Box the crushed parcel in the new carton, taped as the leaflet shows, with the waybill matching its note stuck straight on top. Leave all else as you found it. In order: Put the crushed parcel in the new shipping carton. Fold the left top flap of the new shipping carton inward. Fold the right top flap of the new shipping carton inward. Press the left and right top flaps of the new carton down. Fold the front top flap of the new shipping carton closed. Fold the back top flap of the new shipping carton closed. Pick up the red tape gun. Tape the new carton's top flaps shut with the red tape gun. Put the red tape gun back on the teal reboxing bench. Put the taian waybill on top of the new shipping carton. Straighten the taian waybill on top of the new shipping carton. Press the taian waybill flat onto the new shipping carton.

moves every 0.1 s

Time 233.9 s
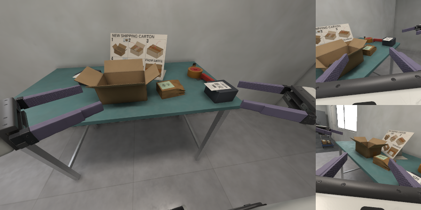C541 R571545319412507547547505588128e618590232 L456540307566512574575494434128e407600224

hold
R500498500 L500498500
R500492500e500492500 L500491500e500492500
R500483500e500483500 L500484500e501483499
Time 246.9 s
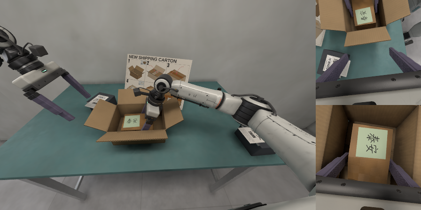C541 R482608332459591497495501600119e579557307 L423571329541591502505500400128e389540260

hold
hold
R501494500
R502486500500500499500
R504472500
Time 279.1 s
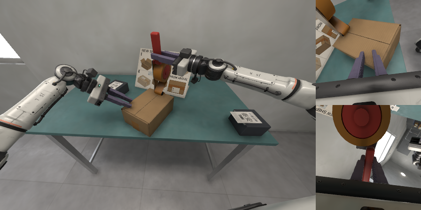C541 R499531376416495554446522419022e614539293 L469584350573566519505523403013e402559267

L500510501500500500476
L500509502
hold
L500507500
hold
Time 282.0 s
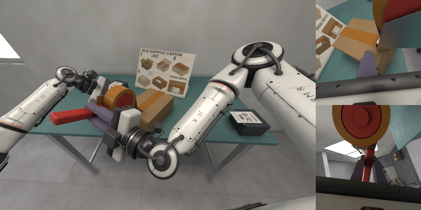C541 R449552304415497553473589462022e561520311 L469584350574565519505523403000e402560267

R488509484502500498500
R491508488501500499500
R493507491501499499500
R494508493501499499500
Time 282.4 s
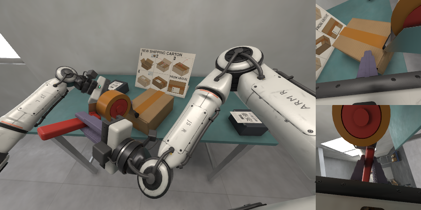C541 R445556299415498553477591466022e552523310 L469584350574565519505523403000e402560267

R495508494502500499500
R496508495503501498500e485503497
R496508495504500497500e487500497
R496509496504500497500e488502497
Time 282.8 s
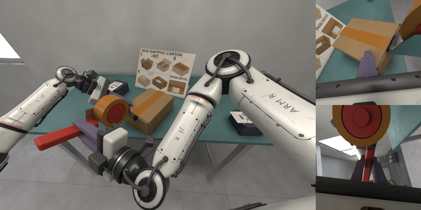C541 R443560296415499553480593470022e546525309 L469584350574565519505523403000e402560267

R497510497504500498500
R498511498504500498500
R500512501503500498500
R501513503
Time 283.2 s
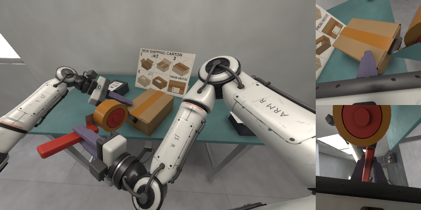C541 R443565294415499552482594473022e542528309 L470584350574565519505523403000e402560267

R502515504501500499500
R503515505500500500500e500509500
R503515506499501501500e499510500
R503514507500501501500e501509501
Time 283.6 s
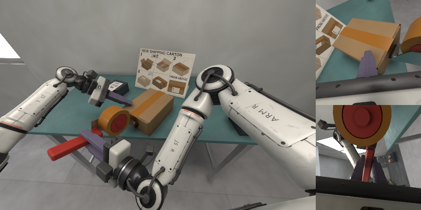C541 R443572295415499552479593469022e542533309 L469585350574565519505523403000e402560266

R503511506500500501500e501507500
R503507505
hold
hold
hold
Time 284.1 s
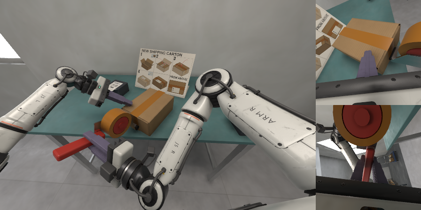C541 R444575296415498552478592467022e543536309 L469584350574565519505523403000e402560267

R502495505500501500500
R505491508498501502500
R508485513494500504500
R511480518491500507500
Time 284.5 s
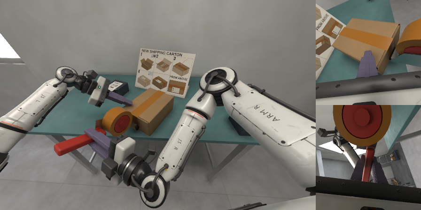C541 R445572298415499552475588461022e548535310 L470584350574565519505523403000e402560267

R514475521489500509500e532488504
R515474522488500509500e535485503
R514475523488501509500e534486502
R514477522489501508500e534491500
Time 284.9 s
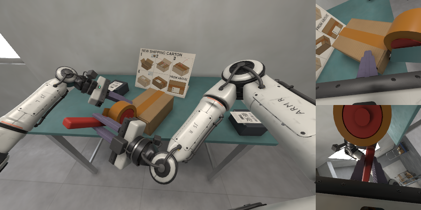C541 R451562307415497553462573443022e562530312 L469584350574565519505523403000e402560266

R513479520490500508500e531493498
R513482519490500508500
R510486516492501506500
R507490512495501504500
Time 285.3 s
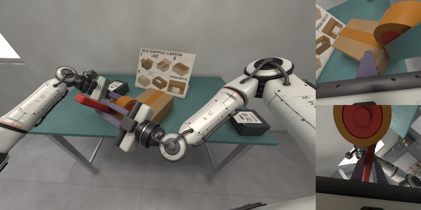C541 R456554314415497553454556431022e575529311 L469584350574565519505523403000e402560267

R499492500
R491494488502501499500
R487494482504500498500
R490496486e482497501
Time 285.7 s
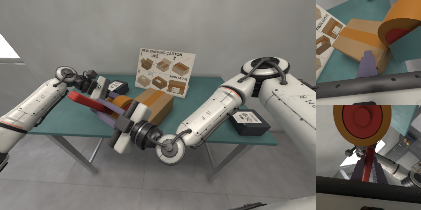C541 R454552310416496554453555431022e570529311 L470584350574565519505523403000e402560267

R495498493e489496500
hold
hold
hold
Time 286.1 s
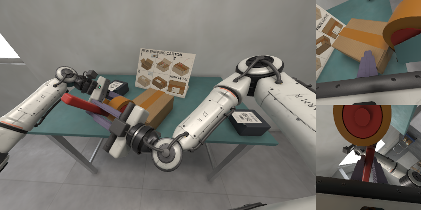C541 R452552308416496554454556431022e568528311 L469584350574565519505523403000e402560266

R501493501
R501484502500500500500 L500506500
R502471504499500501500e511480497 L500501499
R504461507499500502500e518473495 L499494499
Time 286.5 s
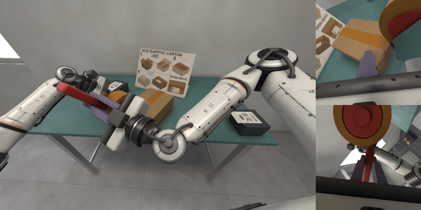C541 R453543310416496554453554430022e570523310 L469584350573565519505522403000e402560266

R508457512501499501500e525469490 L498480497500499501500
R512461518503499499500 L496468493500498501500
R519476530509500495500 L487471482497495502500
R524494540514501491500 L477479471494491504500
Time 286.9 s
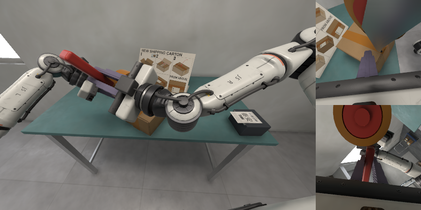C541 R460530320415496553456561434022e584513305 L465573344570568521510520403000e398555265

R528504544515500489500e541498484 L472484464493488505500
R530506542515500488500e538499483 L471486461493488506500
R534508538515501488500e535502482 L471487460493488506500
R536510534515500487500e533505481 L471487460493488506500
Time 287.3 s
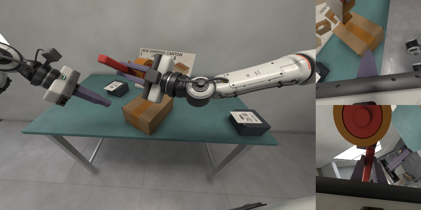C541 R473533338414499551469580449022e602513298 L452566327559576527528512405000e384551251

R540511529514500487500e535506478 L470487460492488506500
R544512524514500486500e535506475 L470486460492488506500
R546514518513499486500e534510473 L470486459492488506500
R547515514513498486500e533512471 L470486459492488506500
